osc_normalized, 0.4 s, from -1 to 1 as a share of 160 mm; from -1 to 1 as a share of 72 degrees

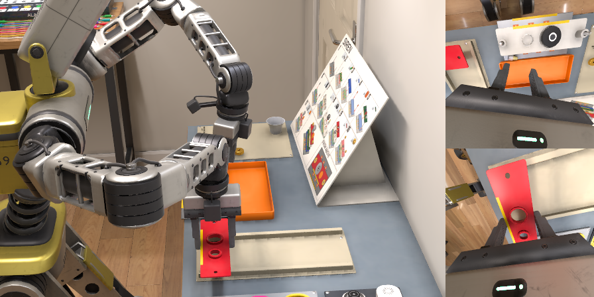R 353 -206 60, 0 0 -100, 100 -6 0, 57. L 400 17 115, -12 5 -99, 38 92 0, 42. Base. Camera 306 -1413 912, 5 88 -47, 100 -8 -5

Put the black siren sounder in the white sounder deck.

[0.000, 0.000, 0.000, 0.000, 0.000, 0.000, 0.09, -0.019, -0.077, -0.161, 0.006, 0.002, 0.214, 0.24, 0.000, 0.000, 0.000]
